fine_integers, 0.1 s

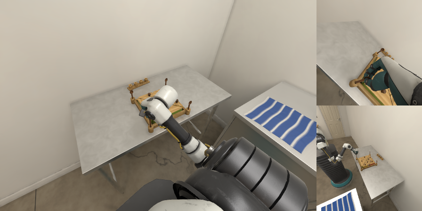R 411 -295 1007, 0 -3 -100, 100 4 0, 0, tips 15 38 124, 24 52 125, 6 54 125, -10 43 56, -22 42 50. Base. Head -40 46. Camera 54 -56 1530, 53 -44 -72, -64 -77 0
41135,-29450,100661,21575,22537,-410,0,1492,3789,12423,2383,5174,12505,613,5394,12544,-998,4322,5565,-2194,4209,5050,0,0,0,-6982,8029

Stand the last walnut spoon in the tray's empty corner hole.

41141,-29440,100343,21565,22534,-407,0,1607,4578,12112,2284,4813,12365,549,4943,12361,-1011,4345,5552,-2156,4210,5041,-4,3,0,-6976,8030
